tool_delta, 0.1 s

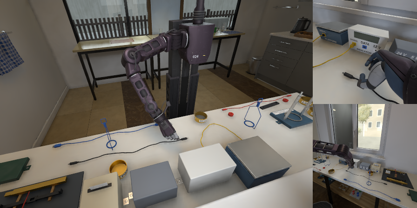R 84 557 497, 51 84 15, 27 1 -96, 14, tips 14 21 91, 14 58 91, 5 37 63, -8 34 55, -18 32 50. Base. Camera 616, -2 58 81, 100 4 0

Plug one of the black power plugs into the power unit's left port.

R505499524499500500500t500499500i500500500m500499499r500500501l500500500 B500500500
